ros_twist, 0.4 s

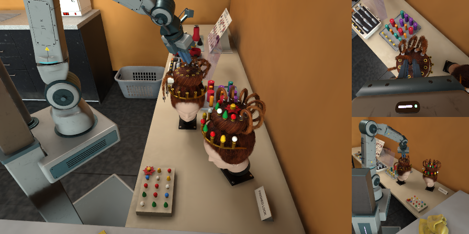R 457 -243 319, 50 -1 -86, -2 -100 -1, 11. Base. Camera -176 -779 674, 57 55 -61, 68 -74 -2

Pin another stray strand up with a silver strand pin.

twist: {linear: {x: 0.015, y: 0.033, z: -0.003}, angular: {x: 0.00, y: 0.00, z: 0.00}}
gripper: {position: 0.000}
cmd_vel: {linear: {x: 0.000, y: 0.000}, angular: {z: 0.000}}
